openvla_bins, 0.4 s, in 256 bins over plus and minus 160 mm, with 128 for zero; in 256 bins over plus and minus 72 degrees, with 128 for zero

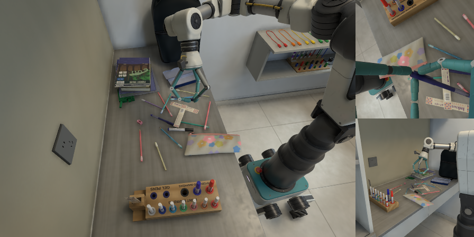R 60 -46 701, 9 92 38, -58 -26 77, 13, tips 0 -12 167, 12 7 167, -12 7 167. Base. Camera 697, -3 -61 -79

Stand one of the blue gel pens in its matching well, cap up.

87 207 60 81 166 126 16 128 128 128 128 128 128 128 128 128 128 128 128
